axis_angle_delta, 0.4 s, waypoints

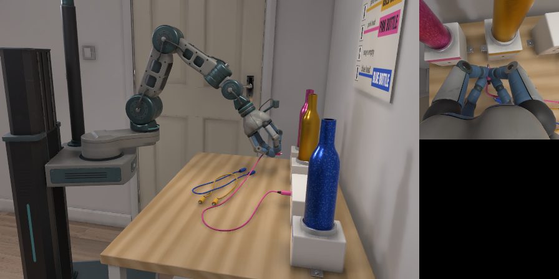R 673 -123 88, 55 -28 -78, -81 -38 -44, 9, tips 0 -11 153, 7 0 151, 0 17 156, -18 0 157. Base. Camera 298 -1216 409, 12 96 -24, 99 -12 2

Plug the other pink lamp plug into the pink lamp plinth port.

position: 3.3 8.8 -1.6; rotation: -0.01 -0.05 1.00 6.2; gripper: 0.0; thumb: 0.0 0.9 -0.5; index: -1.4 0.0 -1.0; middle: -0.1 -2.5 -1.5; ring: 2.8 -0.1 -1.7
base: 0.0 0.0 0.0
